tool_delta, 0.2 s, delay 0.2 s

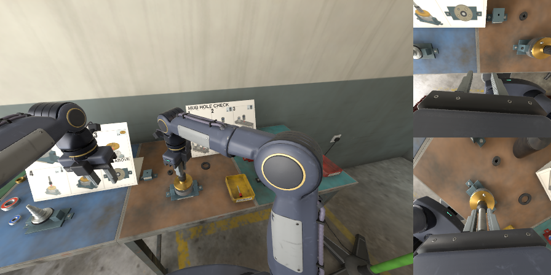R -101 431 362, 0 100 0, 41 0 91, 23. L -322 371 270, 1 100 0, 99 -1 12, 42. Base. Camera 584, 0 60 80, 100 0 0

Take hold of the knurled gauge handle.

R500500500500500496508 B500500500
